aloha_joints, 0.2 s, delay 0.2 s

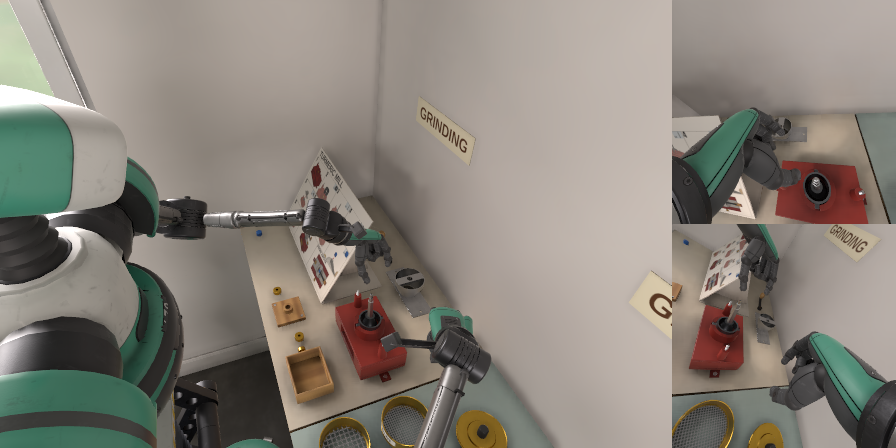R joints 51 33 -57 85 74 -51 -24, 542 -34 219, 9 14 -99, 49 86 17, 24, tips 15 19 124, 16 74 125, 6 43 74, -10 40 66, -21 39 59. L joints 20 41 -29 111 22 -70 71, 518 194 215, 17 -34 -93, -90 -43 -1, 39, tips 15 -10 124, 14 -85 126, 6 -43 74, -10 -40 66, -21 -39 60. Torso joints 408. Base. Camera 220 -404 906, 24 73 -64, 94 -33 -2
[0.352, 0.719, -0.506, 1.946, 0.378, -1.221, 1.240, 0.41, 0.015, -0.010, 0.124, 0.014, -0.085, 0.126, 0.006, -0.043, 0.074, -0.010, -0.040, 0.066, -0.021, -0.039, 0.060, 0.892, 0.568, -0.995, 1.486, 1.291, -0.891, -0.425, 0.25, 0.015, 0.019, 0.124, 0.016, 0.074, 0.125, 0.006, 0.043, 0.074, -0.010, 0.040, 0.066, -0.021, 0.039, 0.059, 0.408, 0.000, 0.000, 0.000]

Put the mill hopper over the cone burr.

[0.628, 0.563, -0.539, 1.631, 0.316, -1.366, 1.234, 0.69, 0.015, 0.009, 0.124, 0.014, -0.103, 0.125, 0.006, -0.043, 0.074, -0.010, -0.040, 0.065, -0.021, -0.039, 0.060, 0.892, 0.568, -0.995, 1.486, 1.292, -0.891, -0.425, 0.25, 0.015, 0.019, 0.124, 0.015, 0.074, 0.125, 0.006, 0.043, 0.074, -0.010, 0.040, 0.065, -0.021, 0.039, 0.059, 0.408, 0.000, 0.000, 0.000]
